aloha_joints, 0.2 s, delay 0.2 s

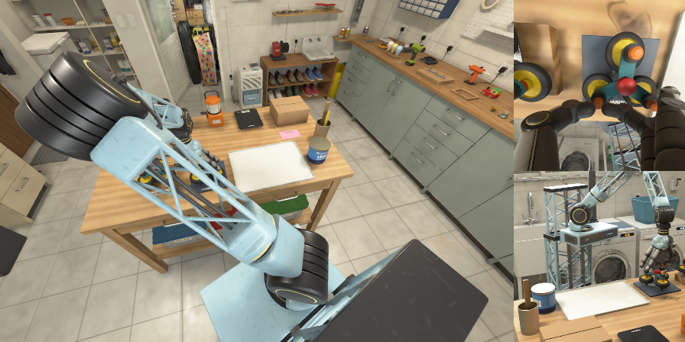R joints -42 43 -50 108 43 50 80, 687 54 999, 0 0 -100, -34 -94 0, 9, tips 0 -19 158, 30 110 169, 0 13 160, -30 108 169. Torso joints 565. Camera 4 160 1712, 54 -37 -76, -56 -83 0
[-0.730, 0.754, -0.870, 1.886, 0.750, 0.870, 1.395, 0.06, 0.000, -0.019, 0.158, 0.030, 0.110, 0.169, 0.000, 0.013, 0.160, -0.030, 0.108, 0.169, 0.565]

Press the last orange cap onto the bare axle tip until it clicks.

[-0.727, 0.759, -0.865, 1.886, 0.754, 0.865, 1.392, 0.00, 0.000, -0.015, 0.157, 0.030, 0.118, 0.163, 0.000, 0.009, 0.157, -0.030, 0.114, 0.165, 0.565]
